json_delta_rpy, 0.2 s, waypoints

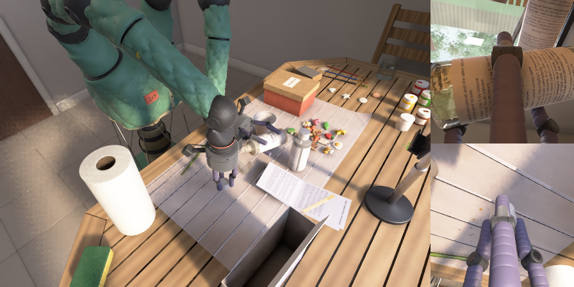R 661 -169 51, 0 0 -100, 86 -50 0, 28. L 698 1 97, 100 -5 1, 4 80 -60, 69. Camera 956 -482 624, -51 50 -70, 75 66 -6

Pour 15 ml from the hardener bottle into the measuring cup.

{"right": {"position": {"x": -0.1, "y": 0.0, "z": 0.3}, "grip": 0.00}, "left": {"position": {"x": -0.1, "y": 0.0, "z": 0.1}, "grip": 0.58}}
